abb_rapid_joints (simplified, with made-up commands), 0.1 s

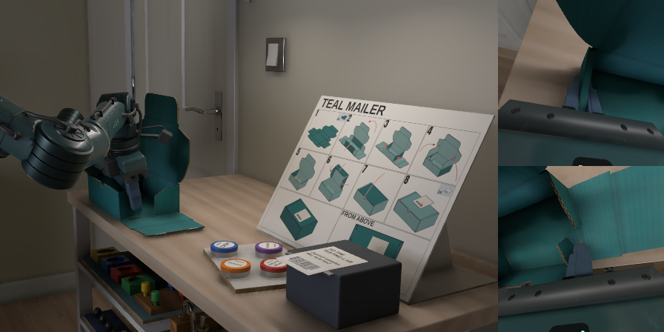R joints 52 32 -62 100 54 -85 60, 492 -107 888, 23 16 -96, -4 -99 -17, 0. L joints 33 21 -49 100 7 -79 51, 550 106 875, 66 1 -76, 1 -100 0, 9. Torso joints 432. Base. Camera 43 -1301 1204, 51 84 -18, 86 -52 1
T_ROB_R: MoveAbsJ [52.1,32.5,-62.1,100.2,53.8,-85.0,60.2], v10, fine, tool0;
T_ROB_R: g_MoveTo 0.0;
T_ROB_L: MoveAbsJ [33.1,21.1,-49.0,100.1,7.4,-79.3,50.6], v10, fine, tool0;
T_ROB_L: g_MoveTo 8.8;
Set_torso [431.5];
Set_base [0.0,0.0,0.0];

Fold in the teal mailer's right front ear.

T_ROB_R: MoveAbsJ [52.2,28.9,-60.9,97.0,58.0,-85.4,59.6], v200, fine, tool0;
T_ROB_L: MoveAbsJ [32.4,21.4,-49.4,100.2,6.1,-77.7,51.2], v30, fine, tool0;
T_ROB_L: g_MoveTo 0.0;
